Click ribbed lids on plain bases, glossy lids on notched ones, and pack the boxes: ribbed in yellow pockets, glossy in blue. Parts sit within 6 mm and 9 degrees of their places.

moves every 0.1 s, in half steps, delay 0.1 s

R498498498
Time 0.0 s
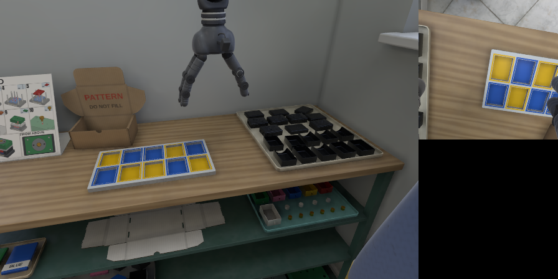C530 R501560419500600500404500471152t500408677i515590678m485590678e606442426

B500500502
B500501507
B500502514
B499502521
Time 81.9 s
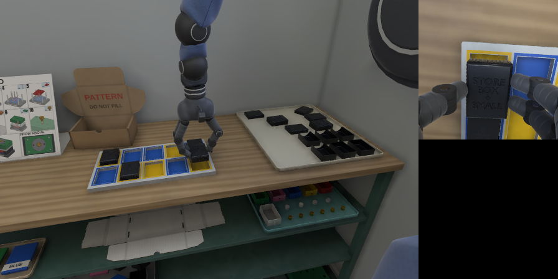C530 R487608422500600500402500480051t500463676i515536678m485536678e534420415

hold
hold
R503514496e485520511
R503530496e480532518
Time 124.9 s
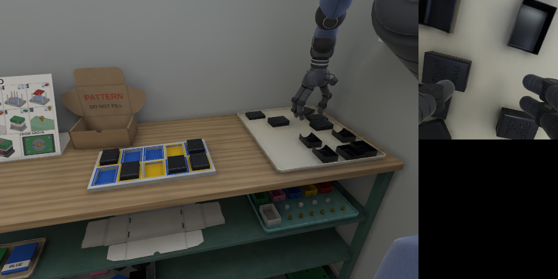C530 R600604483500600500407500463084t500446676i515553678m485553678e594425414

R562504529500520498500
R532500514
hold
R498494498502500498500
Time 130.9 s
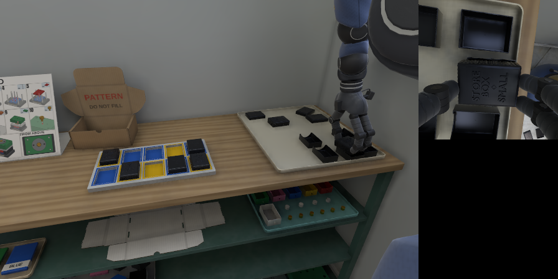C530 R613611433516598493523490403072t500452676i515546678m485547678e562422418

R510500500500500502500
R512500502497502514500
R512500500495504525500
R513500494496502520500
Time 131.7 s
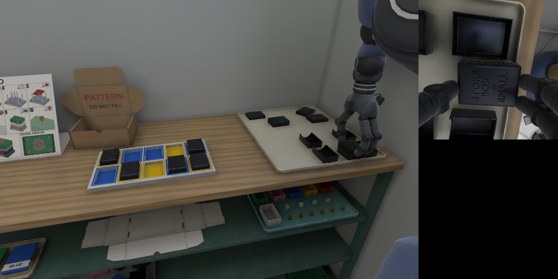C530 R617613432501600494523494403072t500452676i515546678m485547678e577423417

R501498494506500501500
hold
R496498499
hold
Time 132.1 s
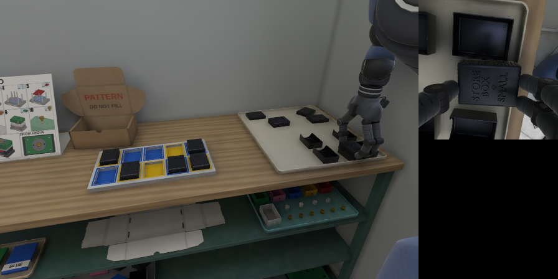C530 R617613431500600500523501403072t500452676i515546678m485547678e584422414

hold
R501504496e511512504
R501514496e525516505
R498516498e530518504
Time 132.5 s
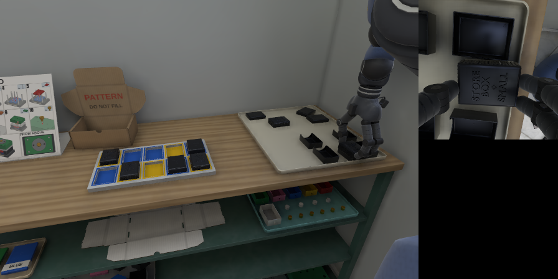C530 R617614431500600500523500403072t500452676i515546678m485547678e585422414

R498518500e527518505
R498530500e540528506
R498540498e552534506
R499532496e540528506
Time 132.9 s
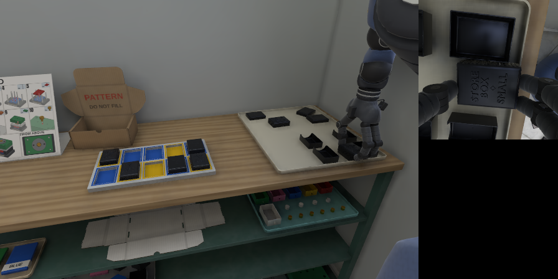C530 R617617431500600499523499403072t500451676i515545677m485546677e591424414

R497518495e519520508
R497500495e511504498
R497478495e500486488
R497458495e472472488
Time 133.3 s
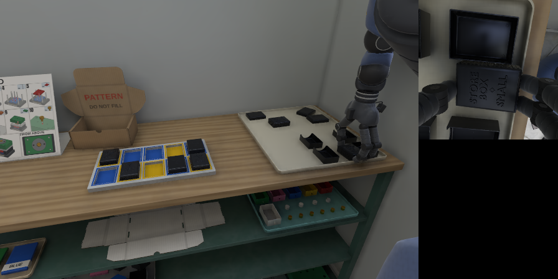C530 R617618431501600498523498403072t500451676i515546676m485545677e594424413

R495444495e446466493
R483450493e450472494
R471464492e467478493
R478480498e484490497
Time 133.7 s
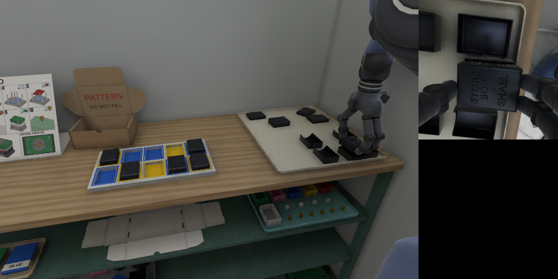C530 R616609431500600500523500403072t500452676i515546677m485546678e585417410

Re495502503
hold
hold
R495502495
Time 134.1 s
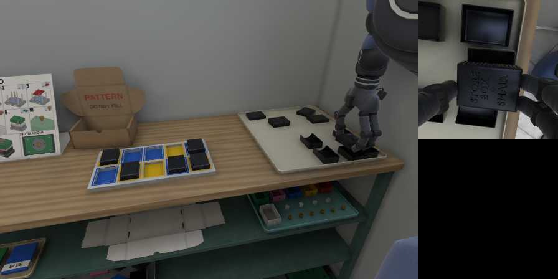C530 R613606431500600500523500403072t500452676i515546677m485546678e583415409

R491504492
R491506492
R493504495
R496502497
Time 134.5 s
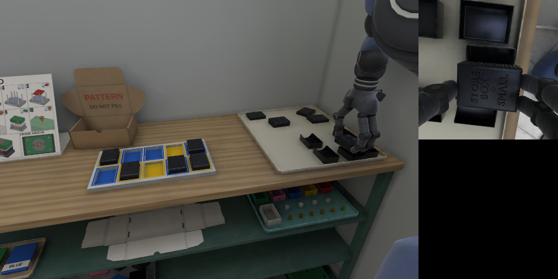C530 R612608430500600500523500403072t500452676i515546677m485546678e583415409

hold
hold
hold
R517500505490502508500
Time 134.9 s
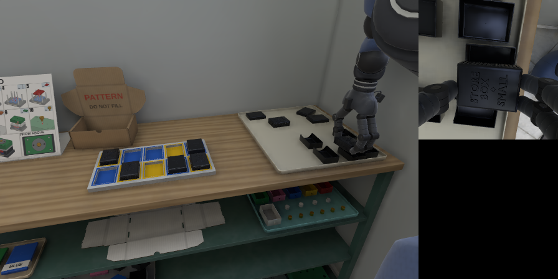C530 R612608430500600500523500403072t500452676i515546677m485546678e583416410

R536502513480502516500e558530507
R538504516480502516500e580528498
R525504509487502512500e582522488
R512506502493502505500e554520494
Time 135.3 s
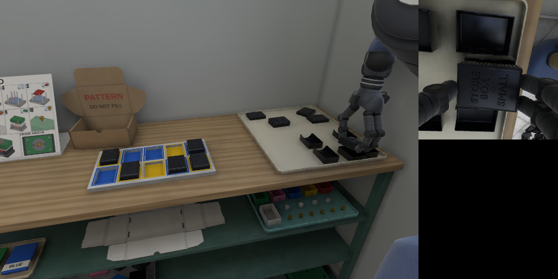C530 R618610433490599489522491403072t500452676i515546677m485546678e594419409

R498506498
R489504496
R487500495501500496500
R485502495503498484500
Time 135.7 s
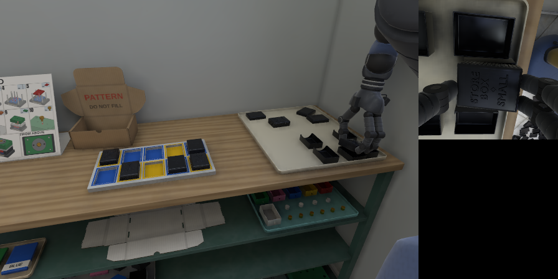C530 R617611432489598487521489403072t500452676i515546677m485546678e601421408

R485504493507496475500
R488504487506498481500i500478497
R497500485504500491500
R503502484512500500500
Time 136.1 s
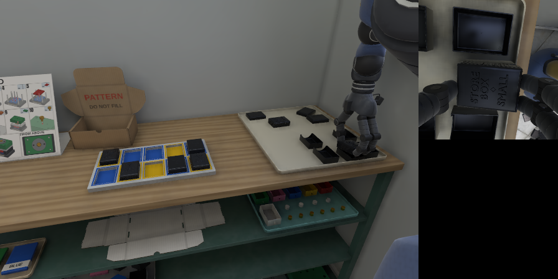C530 R615612431502599490521490403072t500452676i515546677m485546678e589420411

R504506482520500504500e517506497
R503504486514500503500e505508505
Re496508507
hold
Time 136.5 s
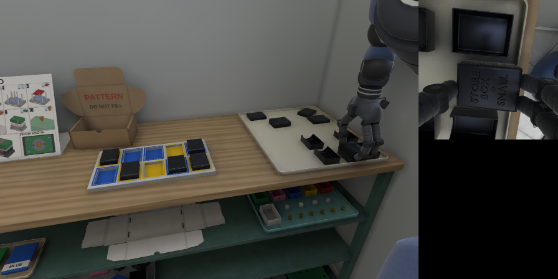C530 R616613429500600500522499402072t500452676i515546677m485546678e591420410

hold
hold
R501496496502500500500
R499500496
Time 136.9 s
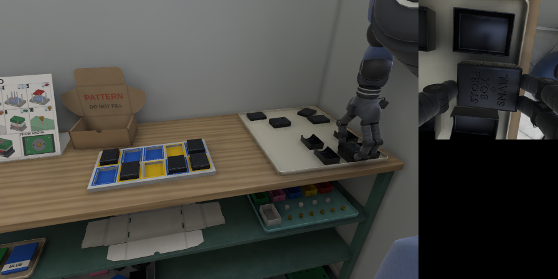C530 R616614429500600499522499402072t500452676i515546677m485546678e591420411

R498510498
R498516500
R498516500
R498520498
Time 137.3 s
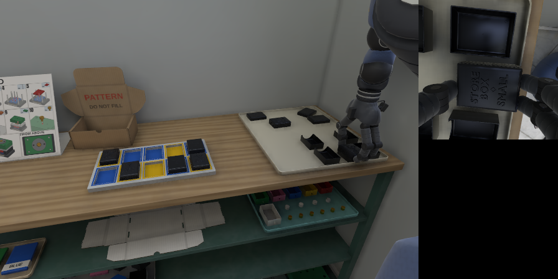C530 R616616429500600500522500402072t500452676i515546677m485546678e592422412

R498530498e516536520
R498536498e529538516
R498534498
R498512500
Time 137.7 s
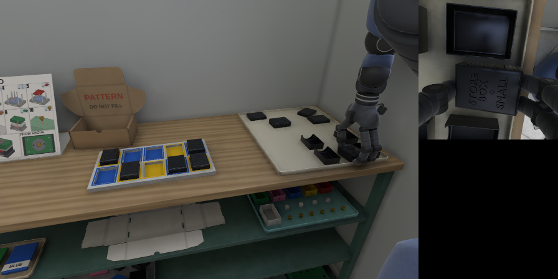C530 R616619429501600499521499402072t500451676i515546676m485545677e594425413

R496484499
R496462499e487472485
R497444495e458464487
R489444492e446468493
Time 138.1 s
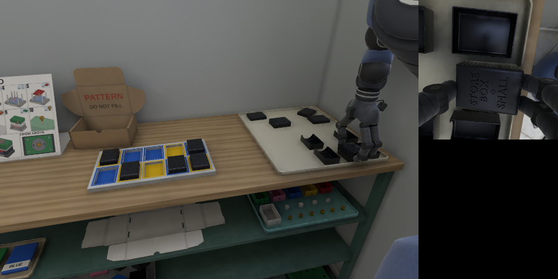C530 R616614430501600499522499402072t500452676i515547677m485547678e593421411

R475456493e443478499
R474472497e452490505
R486488499e474502507
R498496500
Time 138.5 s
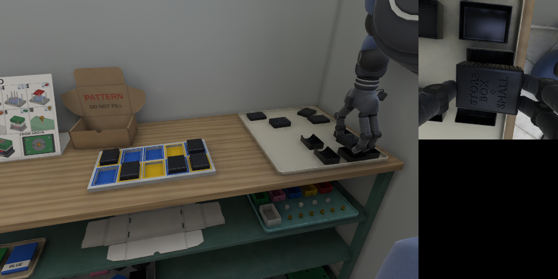C530 R612606429501600500522500402072t500452676i515547677m485547678e581415409

R500498498
hold
R495500513
R491504547
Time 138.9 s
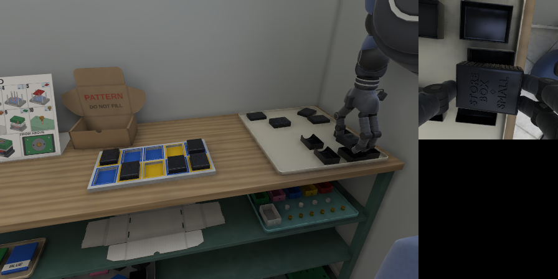C530 R612607429500600500522500402072t500452676i515547677m485547678e580415409

R486510583
R480516610
R480516612
R484512593
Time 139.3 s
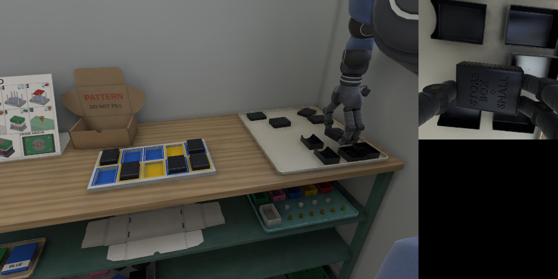C530 R609610449500600499522499402072t500452676i515547677m485547678e578420414

R490514559
R495526524
R498532502
R499526496
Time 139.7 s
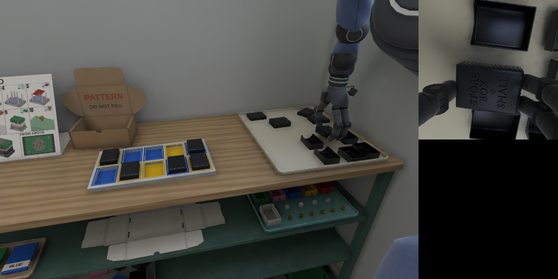C530 R607615460500600499522499402072t500452676i515547677m485547678e577426419

R498518498
R498512498
hold
R499500496
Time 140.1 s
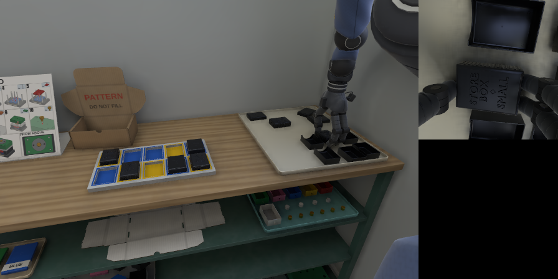C530 R607619460500600500522500402072t500452676i515547677m485547678e577431421

hold
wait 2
R498496498t500514498i500489499m500489499
R498494498t500499500i500499500m500499500
R498494498t500498500i500501500m500501500
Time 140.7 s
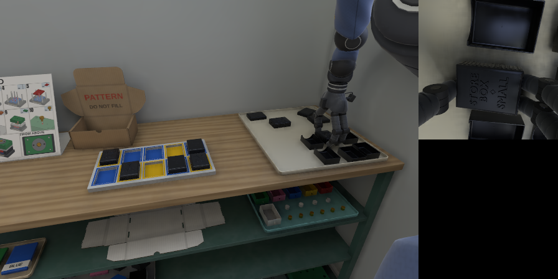C530 R607619460500600500522500402073t500452676i515547678m485547678e577431422

R498494498t500498500i500503500m500503500
R498490498t500498500i500504500m500504500
R498484498t500497500i500505500m500505500
R498476498i500503500
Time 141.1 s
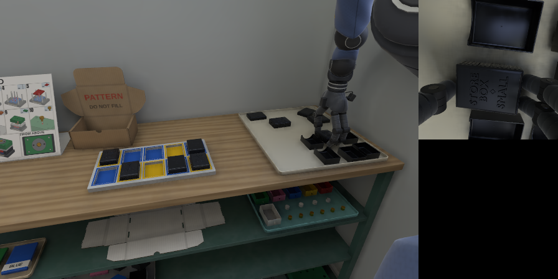C530 R607619460500600500522500402079t500448676i515550678m485550678e577430421

R498468498m500502500
R498466498
R500470498
R500480498
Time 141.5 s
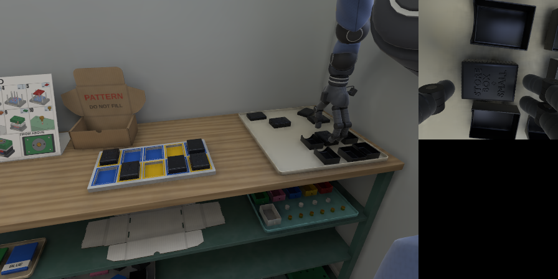C530 R607613460500600500522500402084t500446676i515552678m485553678e576425418

hold
hold
hold
R502502498
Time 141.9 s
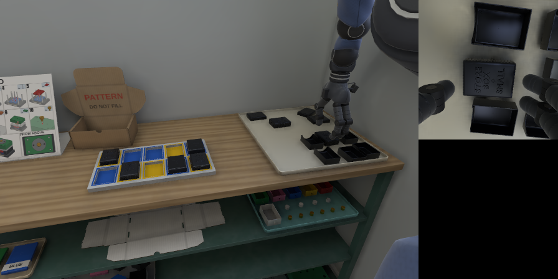C530 R607611460500600500522500402084t500446676i515552678m485553678e576424417

R504506499
R504506499
R504508499
R500516498
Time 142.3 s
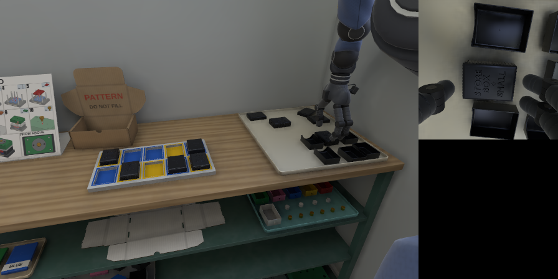C530 R608612460500600500522500402084t500446676i515552678m485553678e577425418

R498522498
R498520498
R498512498
R499504496500500500500
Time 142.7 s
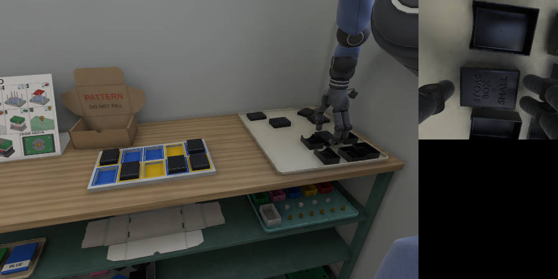C530 R608617460500600500522500402084t500446676i515552678m485553678e577429420

hold
hold
hold
Rt500505500i500496500m500496500e507510504
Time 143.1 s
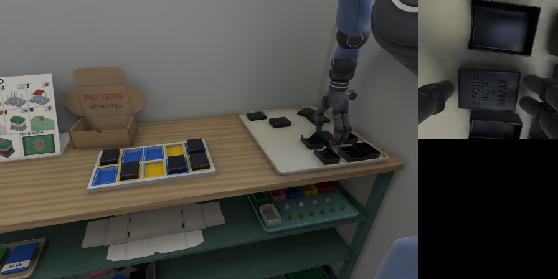C530 R608618460500600500522500402084t500446676i515552678m485553678e577430421

R500500498i500495500m500495500
Rt500505500i500495500m500495500
R498498498t500505500i500495500m500495500
Rt500500501i500500501m500495500
R498494498t500505500i500496500m500496500
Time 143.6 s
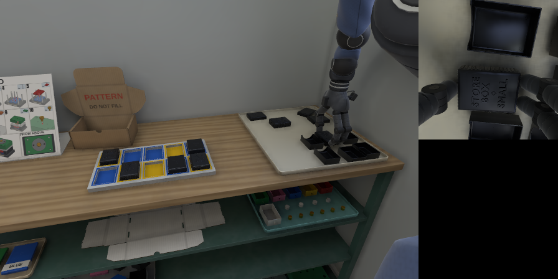C530 R608618460500600500522500402076t500450676i515548678m485548678e579430421

R498484498t500516498i500489499m500489499
R498472498t500526495i500481497m500482497
R498462498t500527494i500480497m500480497
R500458492t500528494i500478496m500478496
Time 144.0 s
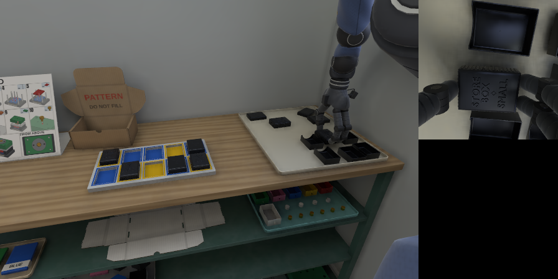C530 R608616460500600500522500402072t500452676i515547678m485547678e578428419

R503462464t500527494
R506472430
R511486396500502502500
R514496380
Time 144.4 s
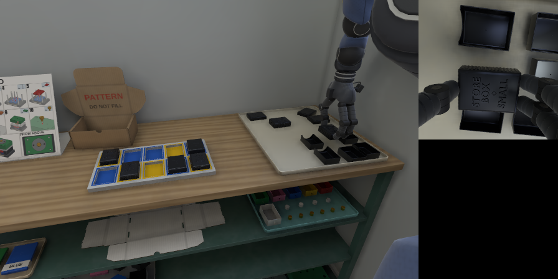C530 R609608453500600500522500402072t500453676i515547678m485547678e577420414

R513500393500502500500
R509502416
R503500454
hold
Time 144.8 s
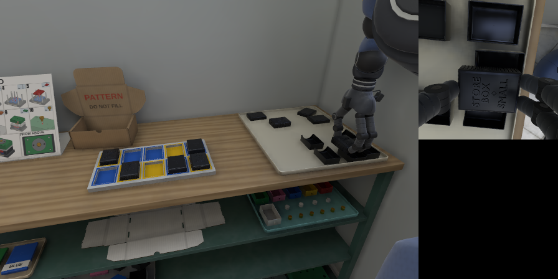C530 R612609430500600501520501402072t500453676i515547678m485547678e581417411

hold
hold
R507500493508502489500
R518502491518502481500
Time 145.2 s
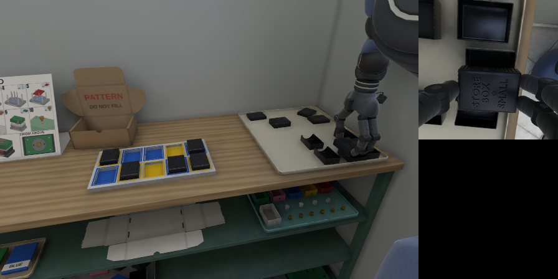C530 R612609429500600500520500402072t500453676i515547678m485547678e581417411

R516504491518502483500
R511504494513500488500
R505506495507500493500
R502508498
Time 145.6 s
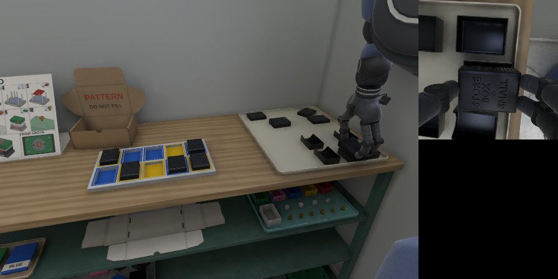C530 R616610428511599511520509402072t500453676i515547678m485547678e577418413

R504504499
R510500502
R510498502499500506500e529504500
R506498499497498514500e553502490
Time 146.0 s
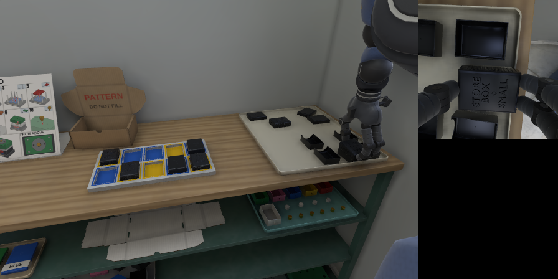C530 R617612428512599512520510402072t500453676i515547678m485547678e578420414

R506498499497498516500e598494469
R506500501497498516500e644492443
R508500502498500512500e613500455
R501500504499500506500e532510492
